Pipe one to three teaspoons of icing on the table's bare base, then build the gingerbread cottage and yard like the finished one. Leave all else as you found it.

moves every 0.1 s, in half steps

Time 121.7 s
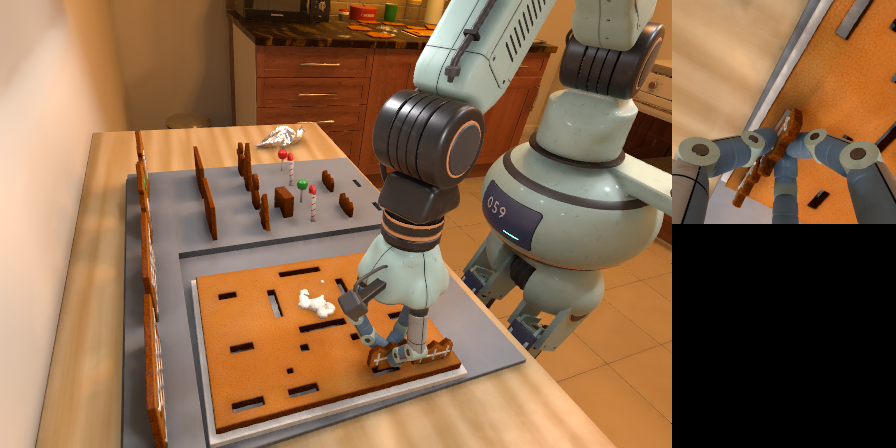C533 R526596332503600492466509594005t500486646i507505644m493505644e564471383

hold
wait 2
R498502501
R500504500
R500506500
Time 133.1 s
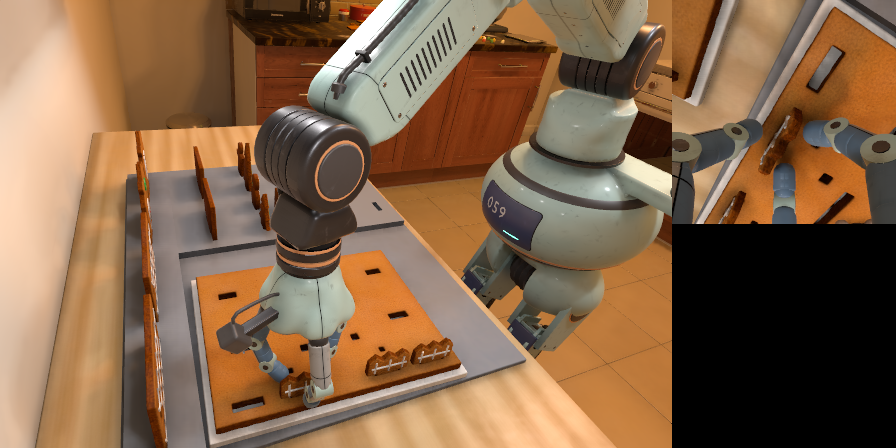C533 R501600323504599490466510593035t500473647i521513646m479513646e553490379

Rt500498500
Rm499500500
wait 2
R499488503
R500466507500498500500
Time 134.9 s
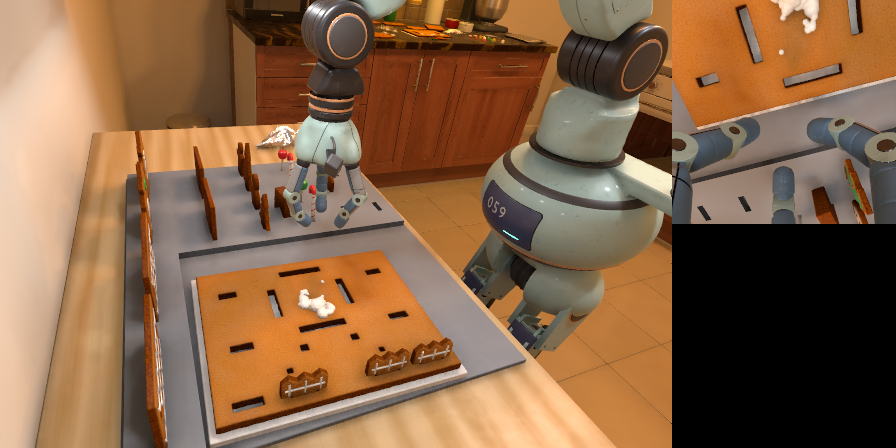C533 R503584387502600495408504538042t500471647i525514646m475514647e558458412

R504492623504454502500
R504492623504454502500
R505492622504454502500
R505494622506454501500
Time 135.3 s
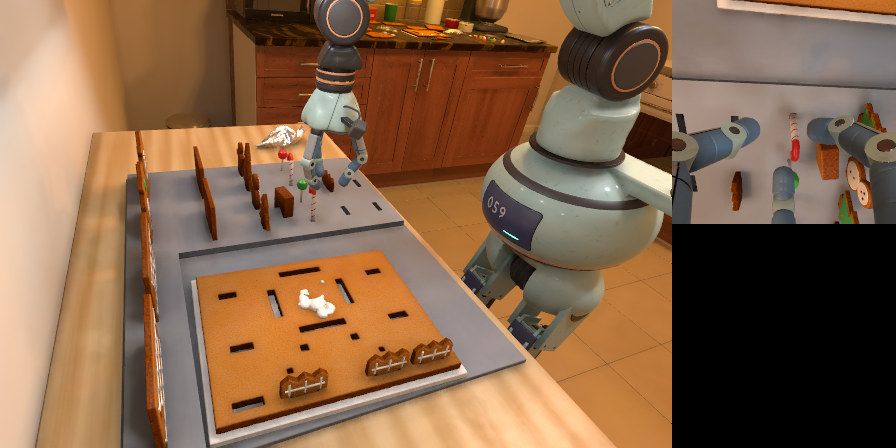C533 R504582414501600497400501504042t500471647i525514646m475514647e560454425

R503496619506456501500
R503500619504456502500
R503514604504460502500
R502536585504468499500
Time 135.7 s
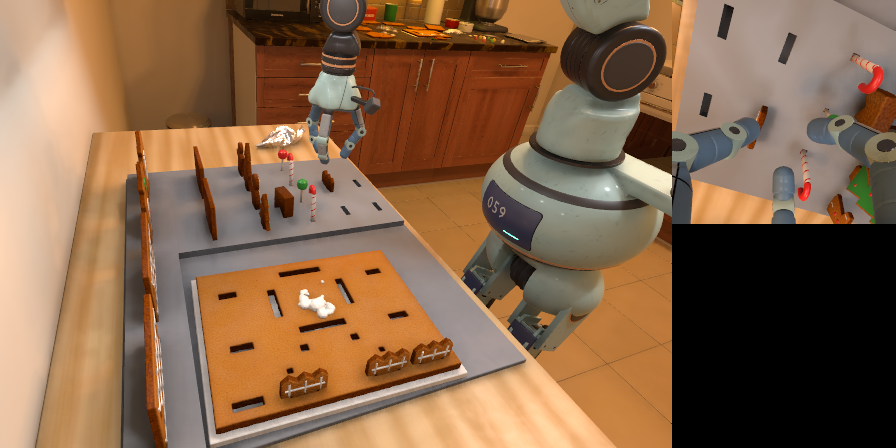C533 R505583439500600499404500473042t500471647i525514646m475514647e560453435

R499550556504478499500
R499550527503490501500
R501538509501496502500
R501518502
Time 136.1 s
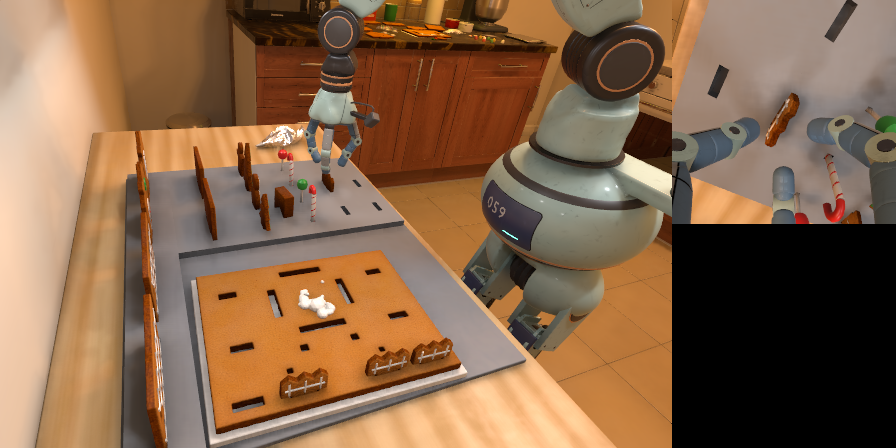C533 R505593447500600500407500463042t500471647i525514646m475514647e554458439

hold
hold
R500520500t500512500i490494500m511494500
R500540500
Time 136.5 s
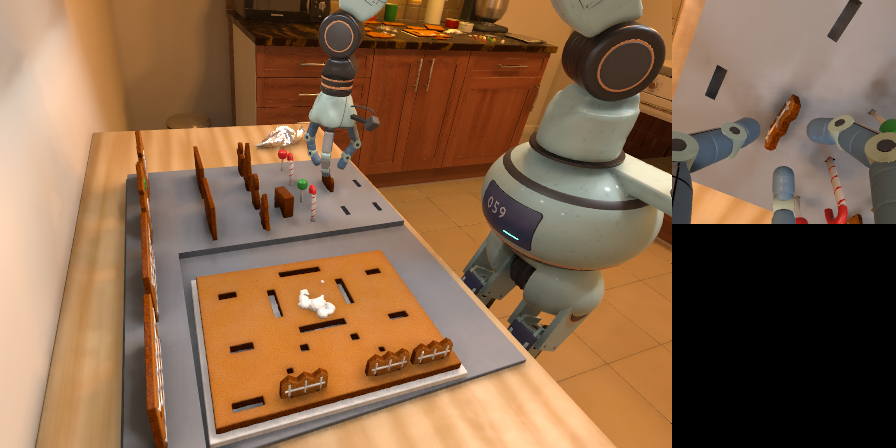C533 R505595447500600500407500462039t500473647i523513647m476513647e553459439

R499542498t500513500i490494500m511494500
R499532498t500503499i497499499m504498499
R500518500t500506498i493496497m507496497
Rt500502499i499499499m502499499
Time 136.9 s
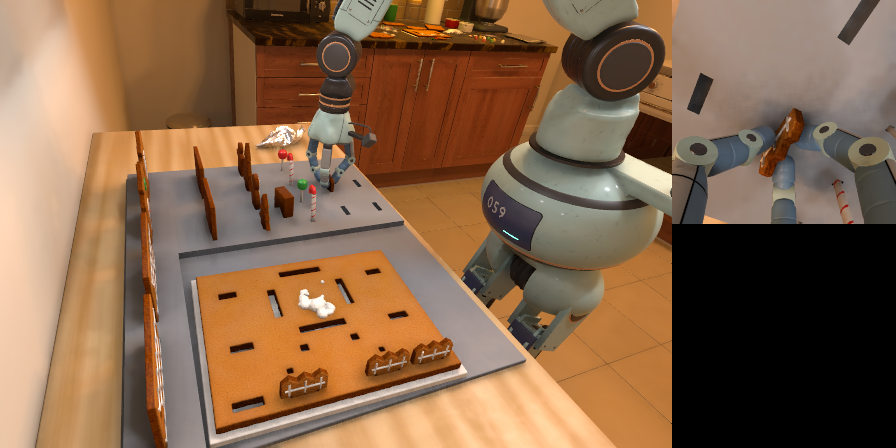C533 R505602447500600500407500462016t500484646i514508646m486508646e548464440

Rt500505499i495497498m506497498
Rt500508497i492495496m509495496
Rt500509496i489494495m511493494
Rm508493495
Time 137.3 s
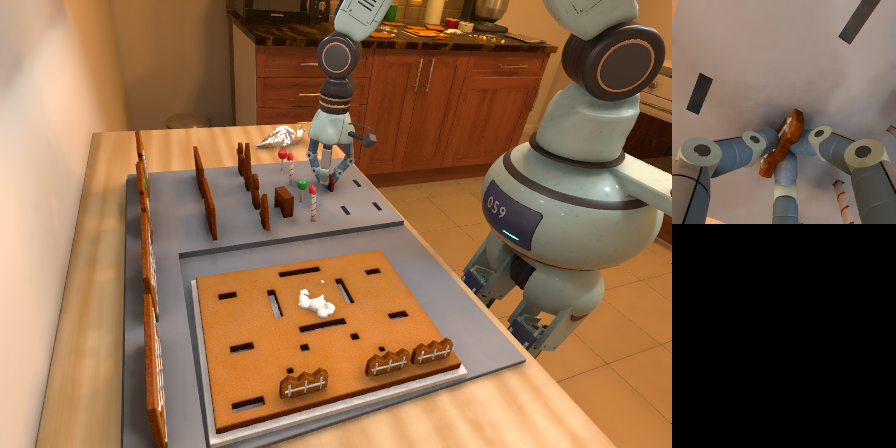C533 R505602447500600500407500462007t500487646i509507644m492506644e548464440

Rt500509496i494494497
Rt500510496i497494498
Rt500510495
Rm504493496
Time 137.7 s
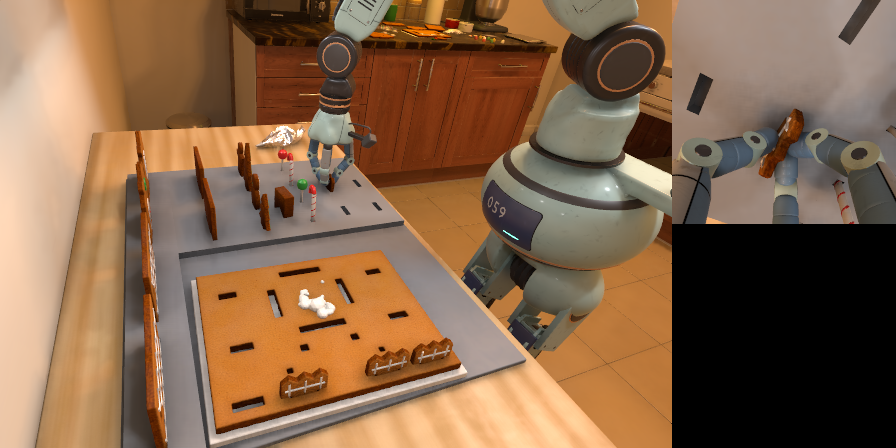C533 R505602447500600500407500462006t500487646i507506644m493506644e548464440

R500496500t500509496i494495496m507494496
R501476497
R502456489500502500500
R505454461498512501500
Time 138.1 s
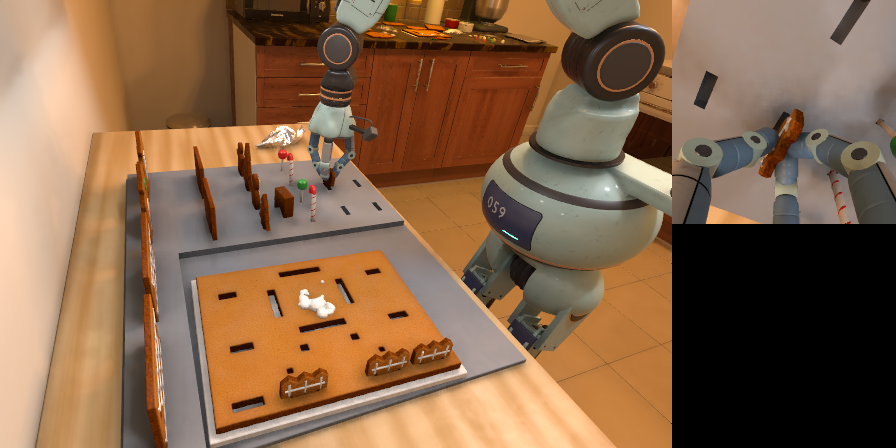C533 R505597446500600500407500463005t500487646i507506644m493506644e552460439

R506462426496522501500
R509478400494530502500
R510490387491534501500
R506496380491536501500
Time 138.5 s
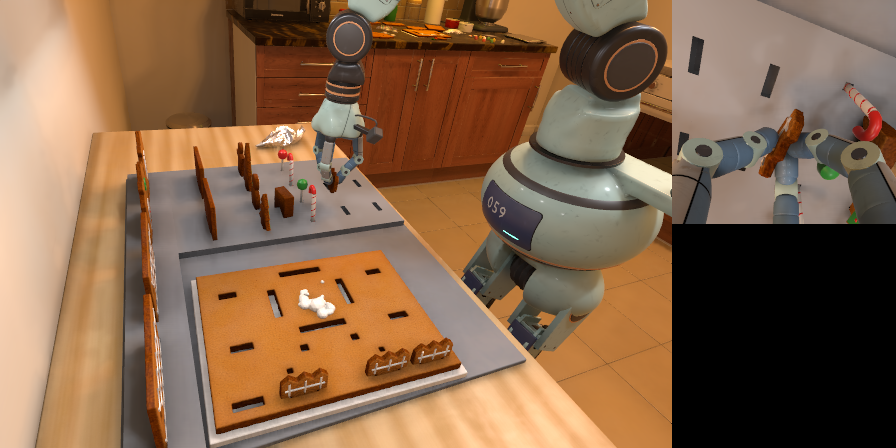C533 R507592426498600497401498483005t500487646i507506644m493506644e557456430

R500498379493538500500
R496498377493540500500
R490498379493540497500
R484498380495542496500
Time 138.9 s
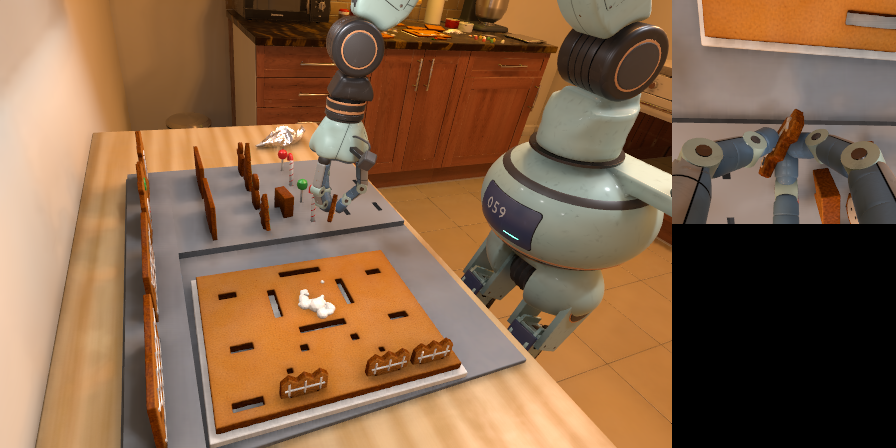C533 R507591399497600494401498513005t500487646i507506644m493506644e557457417

R477498380497544495500
R473498378497544495500
R470498380498544494500
R468498381500546493500
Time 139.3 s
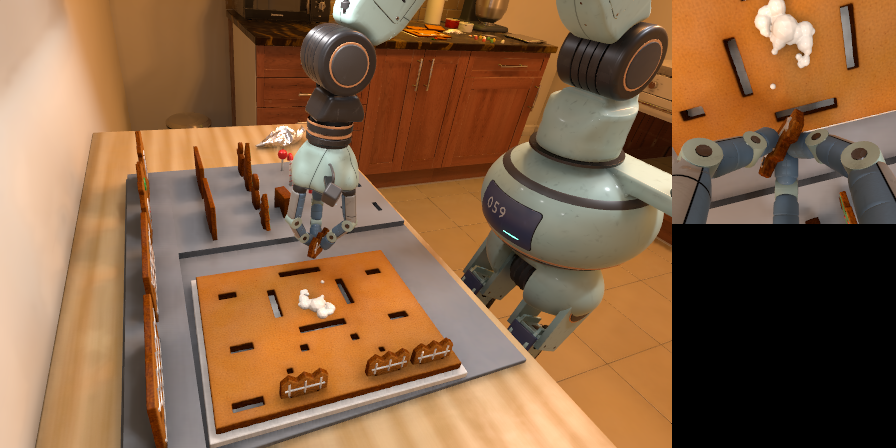C533 R501591373499600494411502545005t500487646i507506644m493506644e555464404

R467498383501546494500
R468496381499546496500
R469496383499546496500
R468498381501546494500
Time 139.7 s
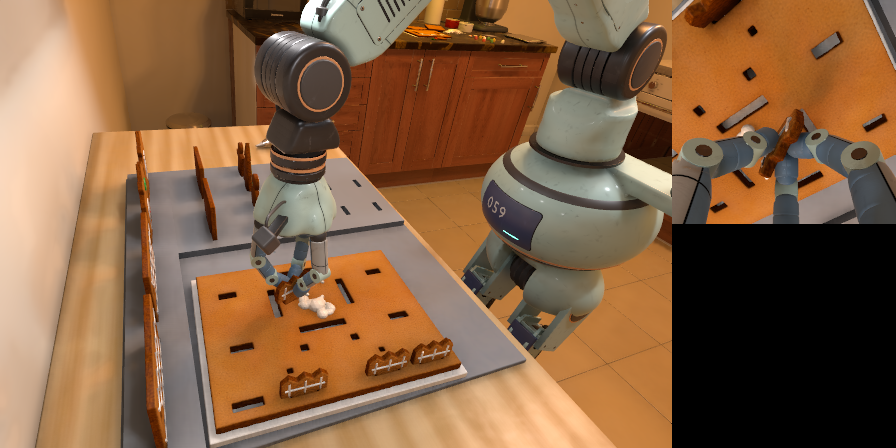C533 R495590347502600495432505573005t500487646i507506644m493506644e552477391

R468500384501546494500
R468504391501544497500
R471508404499538498500
R481518429496528498500
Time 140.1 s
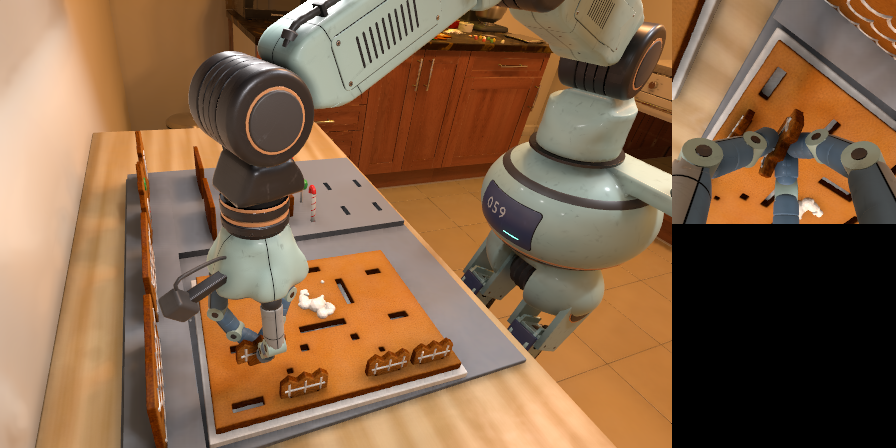C533 R488591323504600496459506591005t500487646i507506644m493506644e548499379

R488524457492516498500
R492516481
R495504496497502502500
hold
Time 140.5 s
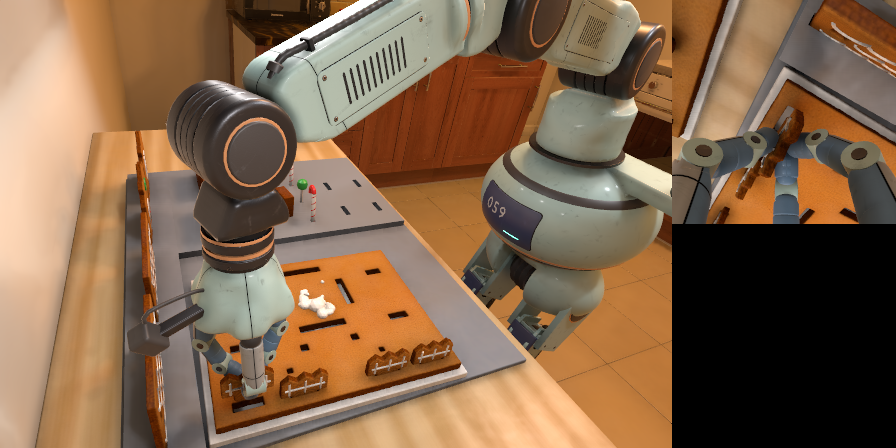C533 R487595317505600492466509594005t500487646i507506644m493506644e547508377

hold
R499504498
R499506498
R499510498
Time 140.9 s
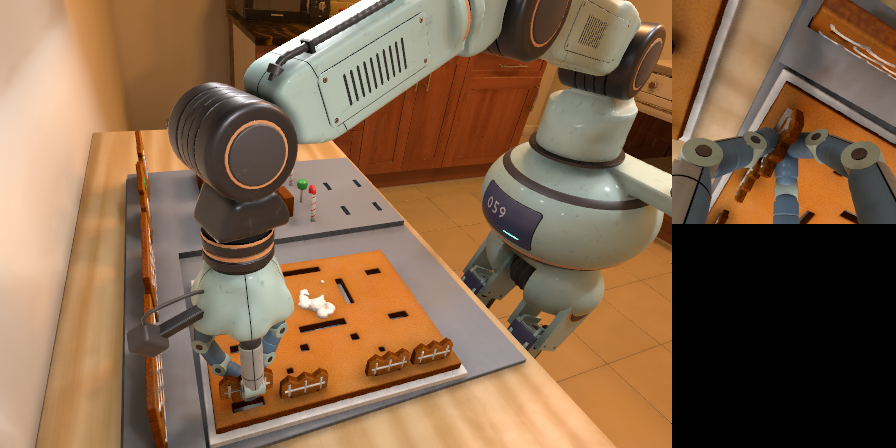C533 R487595317504600492466509594005t500487646i507506644m493506644e547508377

R499510498
hold
hold
hold
R500502500
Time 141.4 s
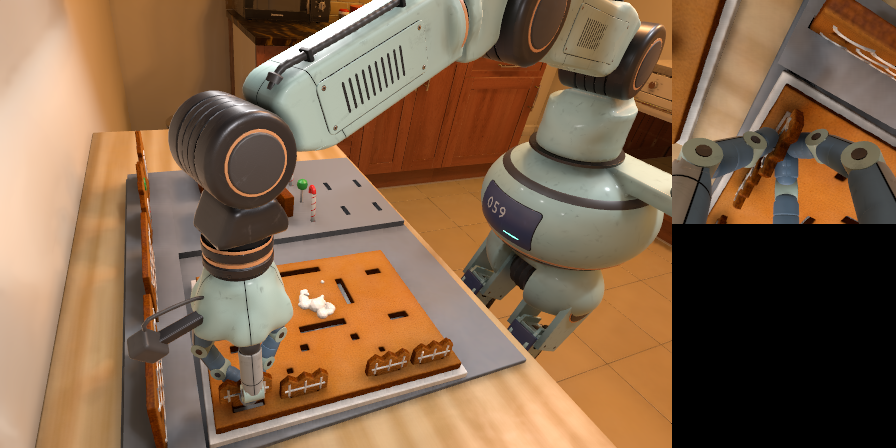C533 R487596317504600492466509593005t500487646i507506644m493506644e547509377

R500506500498500501500
R500510500
R500510500
R500510500
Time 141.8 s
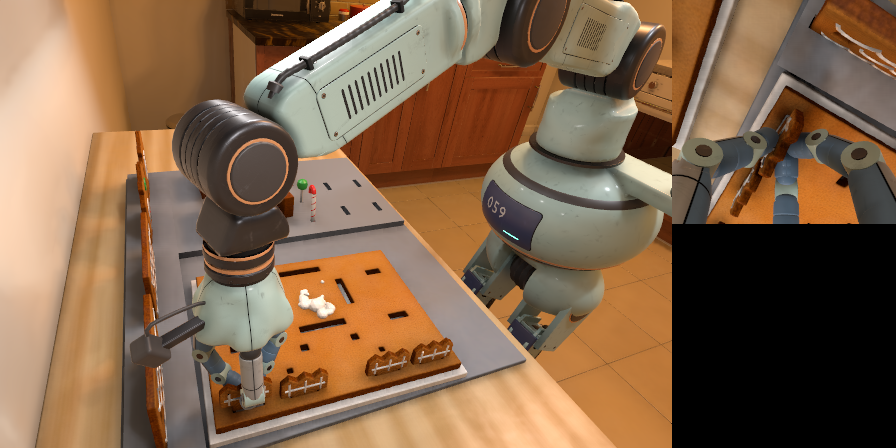C533 R487598317504600491466510593005t500487646i507506644m493506644e547509377

R500510500
R500500500
hold
hold
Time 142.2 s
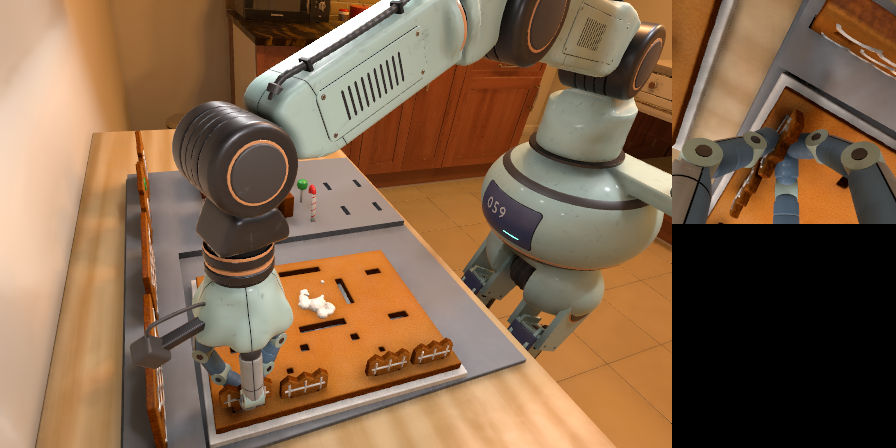C533 R487599317504600491466510593005t500487646i507506644m493506644e547509377

hold
hold
hold
R500486500
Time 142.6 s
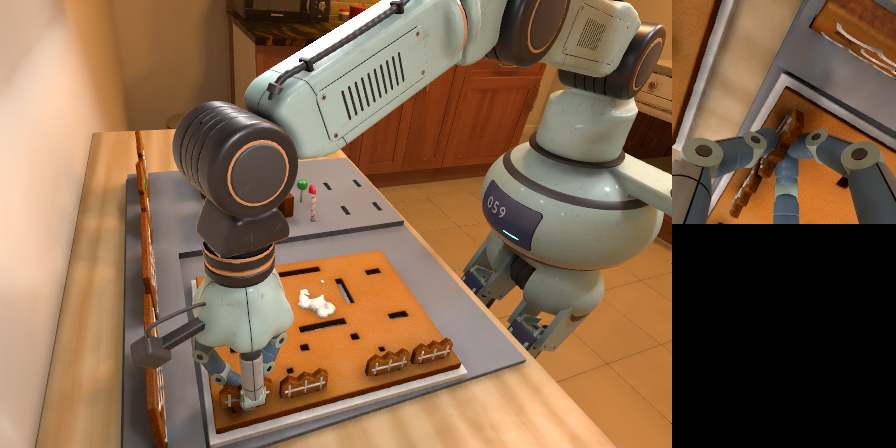C533 R487598317504600491466509593005t500487646i507506644m493506644e547510377

R500474500t500508496i496495497m505494496
R500478500
hold
hold
hold
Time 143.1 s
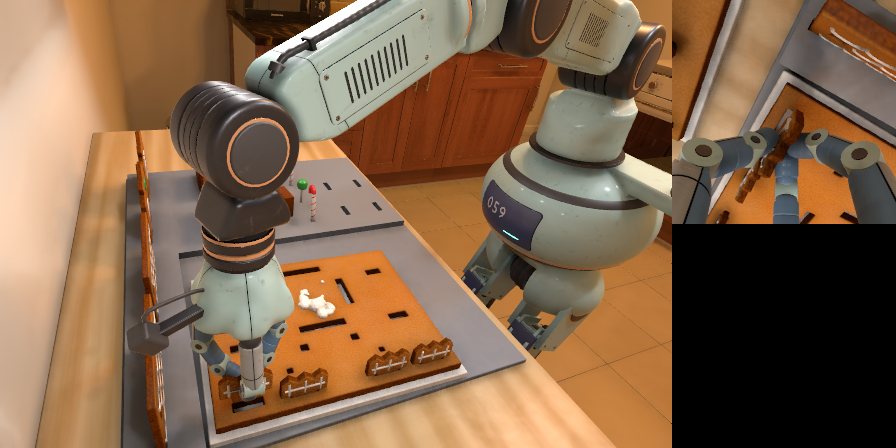C533 R487595317504600491466510593005t500487646i507506644m493506644e547507377

R500504500
R501506502499498498500
R501508502
R500508500
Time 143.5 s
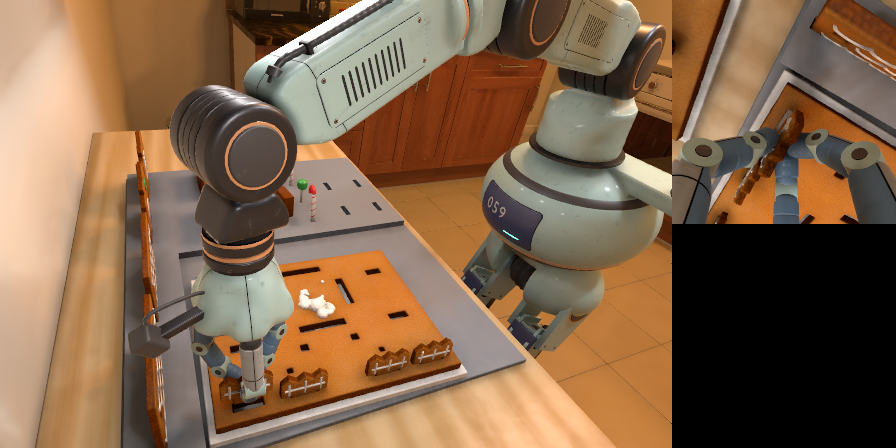C533 R487596317504599491465510593005t500487646i507506644m493506644e547508377

R500506500
hold
R500500500
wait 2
R500504500
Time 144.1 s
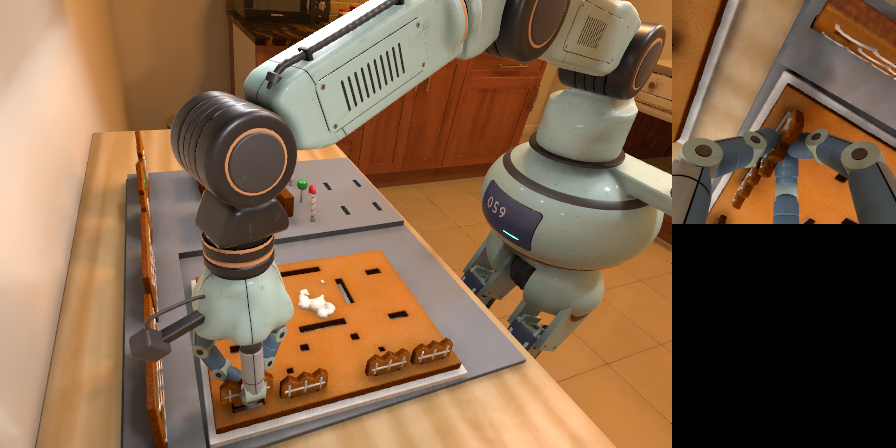C533 R487597317505599491465510593005t500487646i507506644m493506644e547508377

R500508500
R500510500
R500510500
R500510500
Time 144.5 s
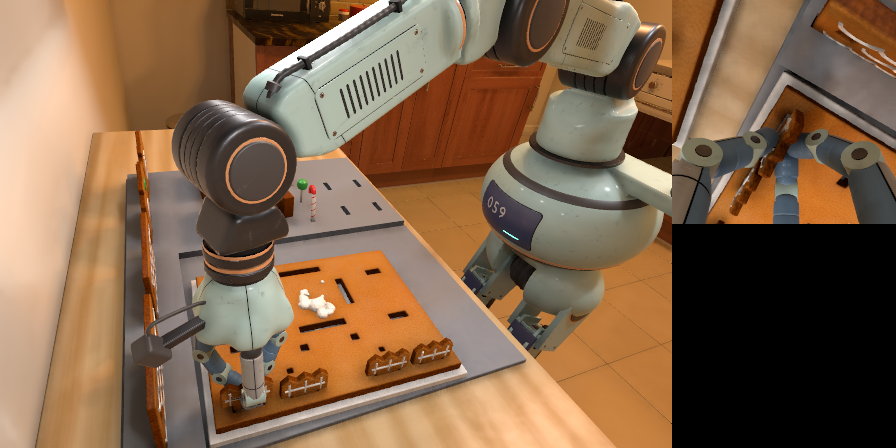C533 R487599317504599491465510593005t500487646i507506644m493506644e547510377

R500510500
hold
R500502500
hold
hold
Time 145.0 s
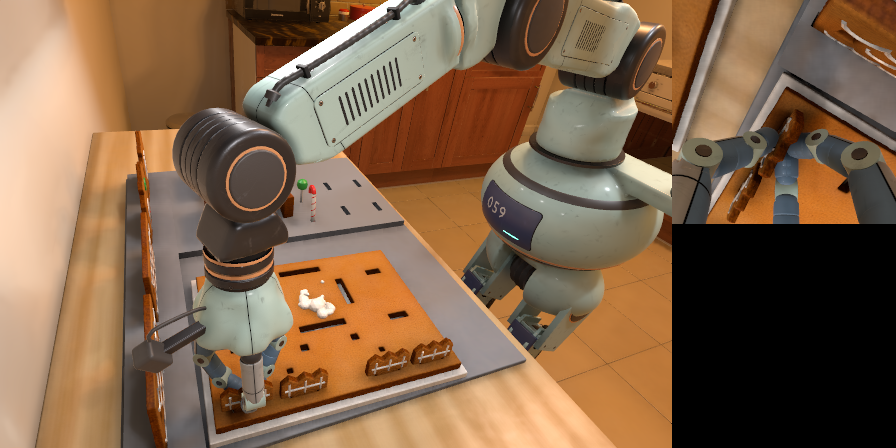C533 R487600317504599491465510593005t500487646i507506644m493506644e547510377

Rt500504498i498497498m503497498
Rt500499500i499500500m501500500
Rt500498500i502501500m498501500
Rt500496500i504502500m496502500
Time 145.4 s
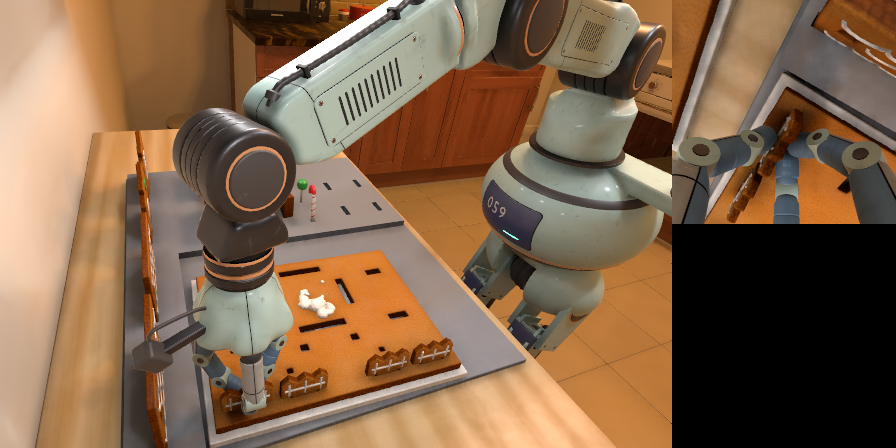C533 R487600317504599491465510593008t500484647i508507644m493507645e547510377

Rt500496500m495502500
Rm496502500
Rt500498500i504501501m495502501
Rt500499500i505501502m495501502
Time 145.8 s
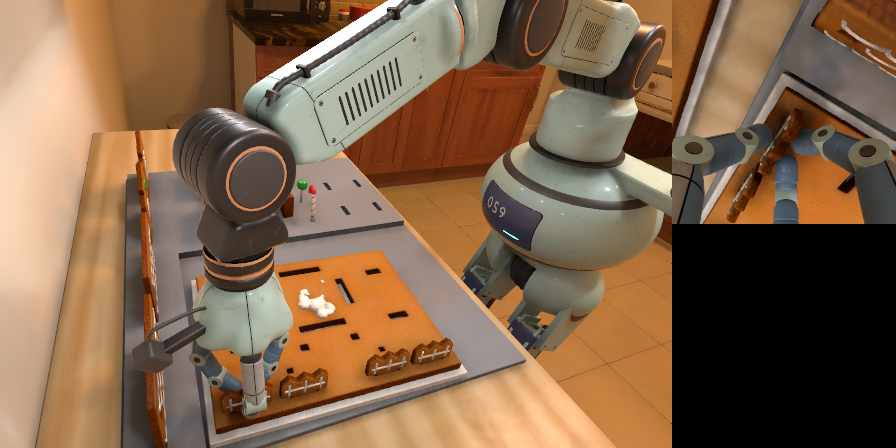C533 R487600317504599491465510593017t500481647i512509644m488509645e547510377

Ri505501502m495501502
Ri504501502
R499490503500498500500
R501470509500494500500
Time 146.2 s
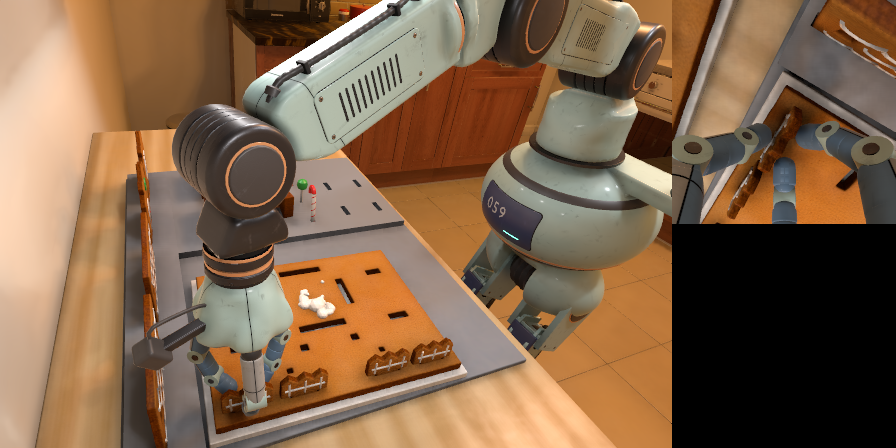C533 R487598317505599491464510593022t500481647i516510646m484510646e547510377

R503458529498484501500m499500500
R507458560498466504500
R512466586499452506500
R515474601499444506500
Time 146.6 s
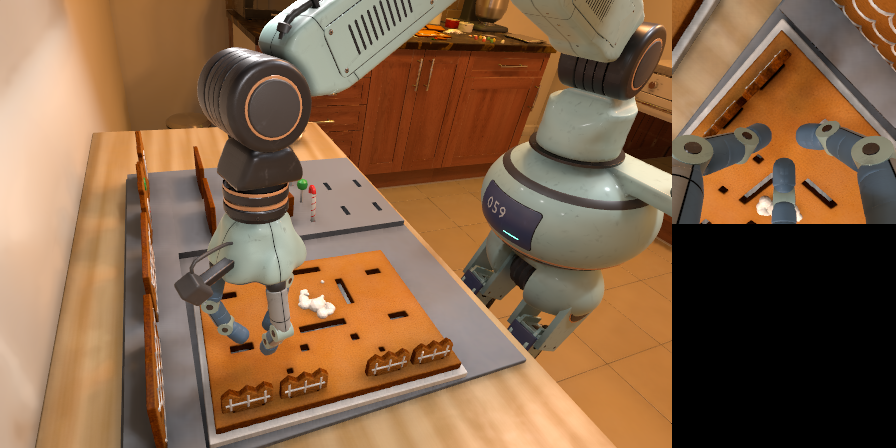C533 R489590332504599490439510579023t500480647i517510646m483510646e548492384

R515480608499438506500
R516482613499436506500
R517482614499436506500
R517482614501436504500
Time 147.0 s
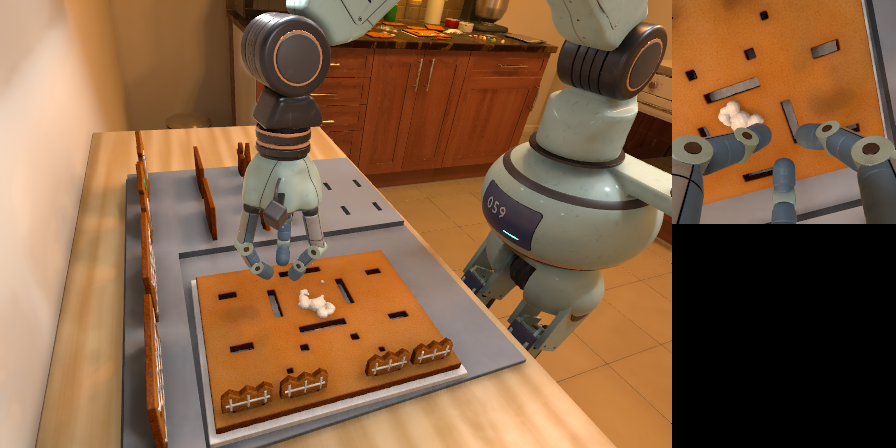C533 R491586353503599490412508547023t500480647i517510646m483510646e551474397

R517482614501434504500
R516482610501436504500
R516482613499434506500
R515482611499436506500
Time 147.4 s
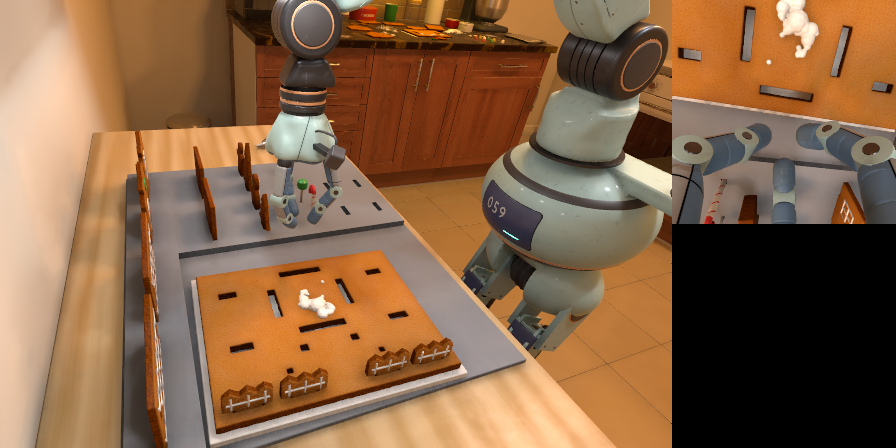C533 R495582381503599490400503494023t500480647i517510646m483510646e554463410

R516482613501436504500
R516484610501436504500
R515492604501440504500
R512504596501444504500
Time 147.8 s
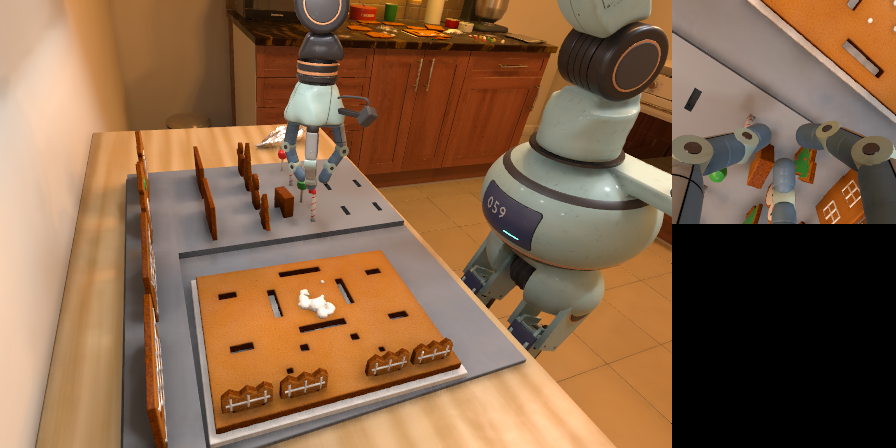C533 R499579405503599490413498450023t500480647i517510646m483510646e558456421

R509518574499456503500
R505530543501474502500
R502530518501488502500
R501516504
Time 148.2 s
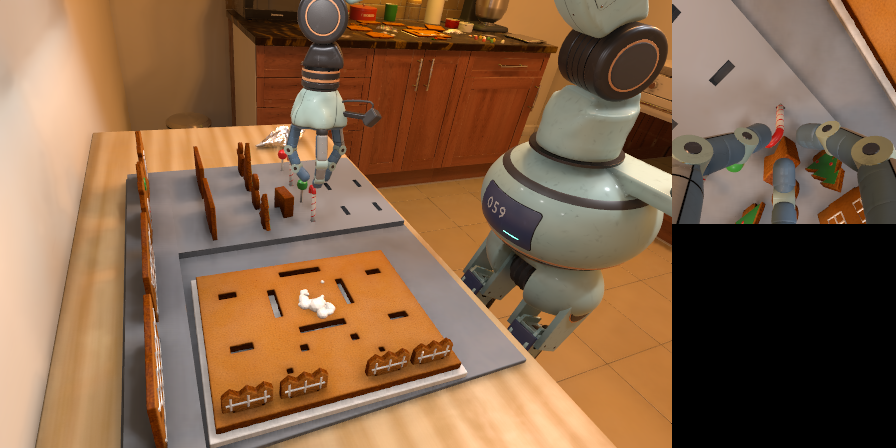C533 R500585413503599491424497436023t500480647i517510646m483510646e556457426

hold
hold
R500514500502504499500
R499530498502508496500
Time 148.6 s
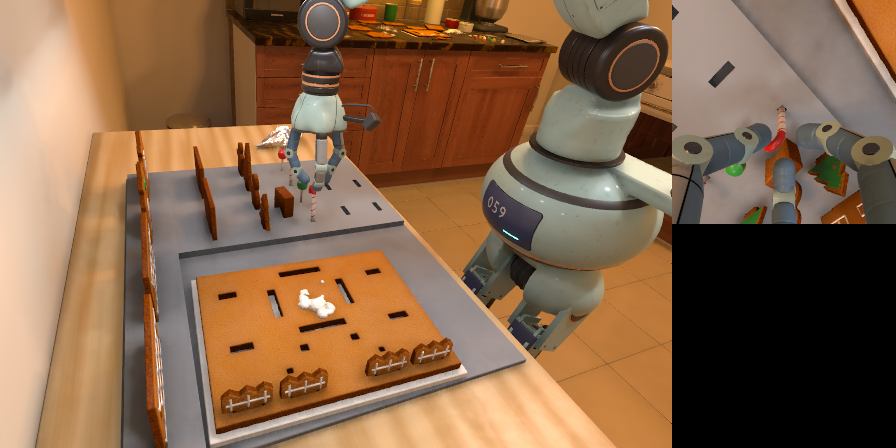C533 R500587413504600491422498437023t500480647i517510646m483510646e555458426

R497540499502508496500
R498542501
R500540500
R502534499
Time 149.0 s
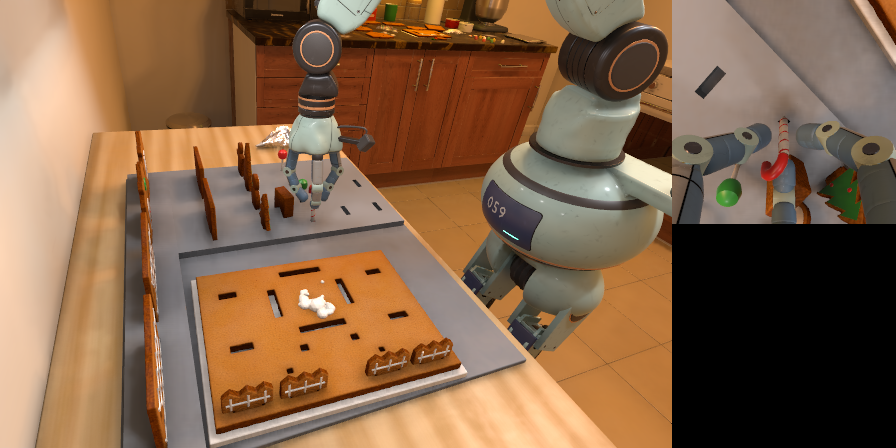C533 R500596413505600492421499439023t500480647i517510646m483510646e550463425

R500518500
hold
hold
R500500500
Rt500505500i496498500m504498500
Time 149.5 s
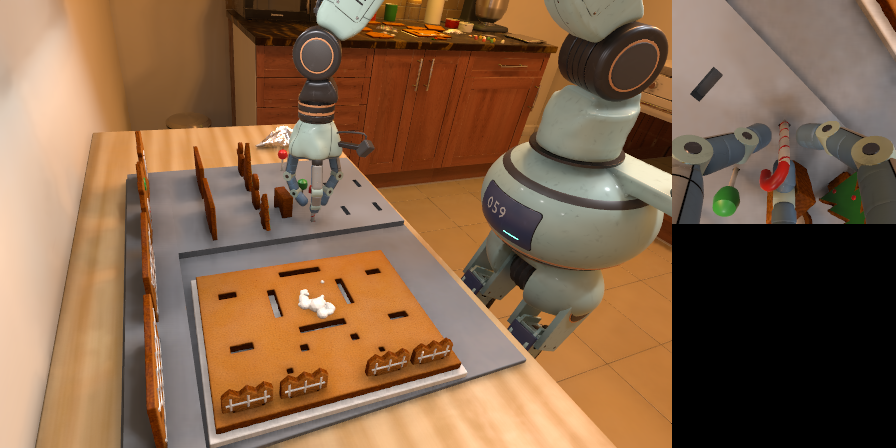C533 R500597413505600492421499439023t500480647i517510646m483510646e548465425

hold
Rt500505500i496498500m504498500
Rt500505500i496497500m504498500
Rt500505500i496497500m504498500
